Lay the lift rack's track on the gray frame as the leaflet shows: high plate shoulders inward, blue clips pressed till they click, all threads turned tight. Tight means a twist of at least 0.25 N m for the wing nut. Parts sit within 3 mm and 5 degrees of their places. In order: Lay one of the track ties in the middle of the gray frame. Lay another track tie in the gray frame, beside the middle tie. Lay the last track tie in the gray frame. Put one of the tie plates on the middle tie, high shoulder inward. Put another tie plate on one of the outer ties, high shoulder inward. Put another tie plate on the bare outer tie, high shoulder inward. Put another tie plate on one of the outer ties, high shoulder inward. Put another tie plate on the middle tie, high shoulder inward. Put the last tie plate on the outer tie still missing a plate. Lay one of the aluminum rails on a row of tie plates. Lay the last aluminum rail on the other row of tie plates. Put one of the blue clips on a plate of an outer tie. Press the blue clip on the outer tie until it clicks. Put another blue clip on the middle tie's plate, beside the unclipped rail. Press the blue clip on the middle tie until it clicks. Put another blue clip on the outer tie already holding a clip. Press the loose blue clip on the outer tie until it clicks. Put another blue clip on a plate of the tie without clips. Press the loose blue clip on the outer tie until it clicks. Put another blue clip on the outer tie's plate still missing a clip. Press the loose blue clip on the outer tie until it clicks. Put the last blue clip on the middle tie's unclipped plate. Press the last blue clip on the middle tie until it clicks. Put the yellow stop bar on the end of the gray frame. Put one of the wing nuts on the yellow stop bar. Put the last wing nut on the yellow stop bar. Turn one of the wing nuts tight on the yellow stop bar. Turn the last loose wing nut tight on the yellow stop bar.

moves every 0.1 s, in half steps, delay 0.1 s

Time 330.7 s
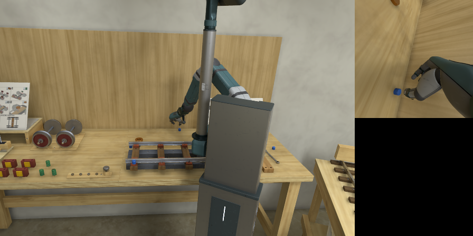C522 R507677673522583551408500540018t515524624i515571626m507544574e549560593

R517510517
hold
R500498500500500500500
hold
R500502500
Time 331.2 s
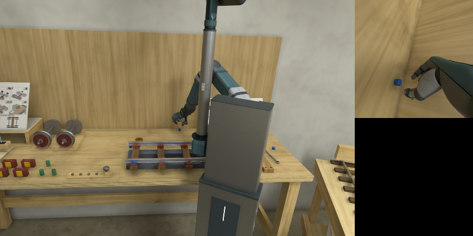C522 R512680677524582552409500542018t515524624i515571626m507544574e551562596

R500512500
R501524501
R501530501
R503530500
R501528499
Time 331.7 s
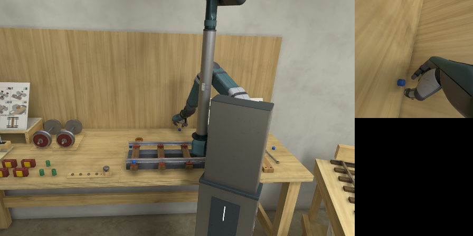C522 R512684678524582552409500542018t515524624i515571626m507544574e550565597

R500528497
R499518499
hold
hold
Rt500505500i500494500
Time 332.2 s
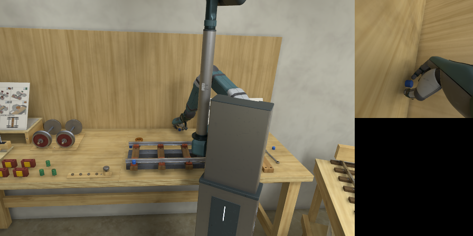C522 R512689677524582552409500542018t515524624i515571626m507544574e549570599

hold
Ri500494500
Rt500504500i501494500
Rt500504500i501494500
Rt500504500i501494500
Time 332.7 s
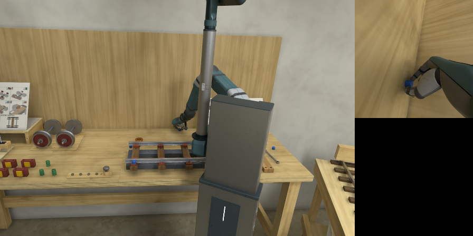C522 R512689677524582552409500542009t515529624i515563626m507544574e549569599

Rt500501500i500497499
Rt501505499i501493498m500500499
Rt501510497i502490496m500500497
Rt501512496i502488496
Rt501512496m500500497
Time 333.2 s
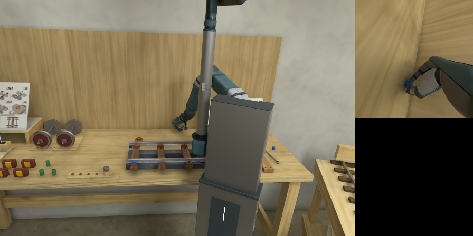C522 R512689677524582552409500542006t515531624i516560625m507544572e549569599

Rt501513496i501488496m500500497
R500498500m500500497
R500486500m500500497
R496476496500498500500
R483474477500494500500t501512497m500500497
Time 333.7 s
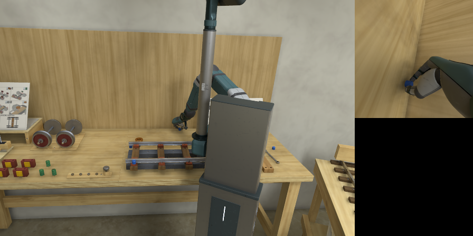C522 R512687677524582552409500542006t515531624i516560625m507544568e549569599

R470478456500492500500
R458480435500488500500m500500497
R449480421500484500500
R447480412499482499500m500501497
R448480408499482499500
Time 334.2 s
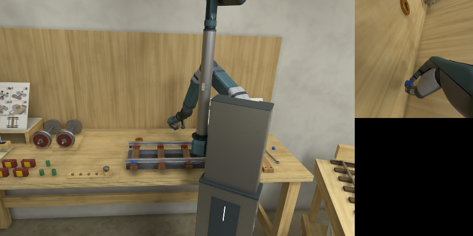C522 R502682662519582555405500532006t515531624i516560625m507544564e545561592

R452480406500482500500
R455478404500482500500
R459478402499482501500
R464478401499482501500
R468480399500482500500
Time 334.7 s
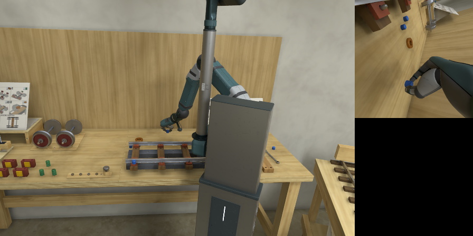C522 R490676638509582557401500516006t515531624i516560625m507545563e540552580

R471480399500480500500
R474478397500480500500
R479476397497480500500
R485478402497482500500
R490482411500484500500
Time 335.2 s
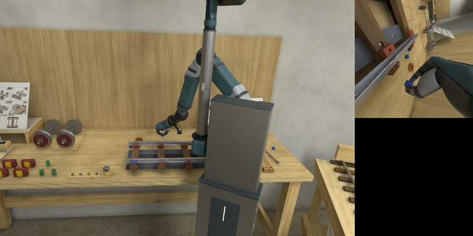C522 R483670611500582558400500499006t515531624i516560625m507545563e538543567

R493492431500486500500
R496500453500490500500
R496504476
R497502492
hold
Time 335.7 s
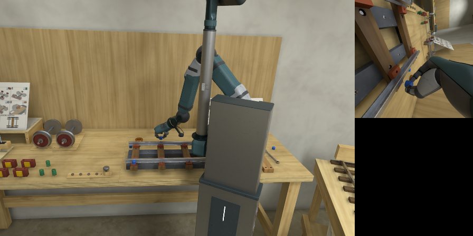C522 R482669598494582558401500490006t515531624i516560625m507545563e537540560

hold
R499502499497500494500
R497506500496498490500
R497506500496498490500
R499506499494498491500
R499504499
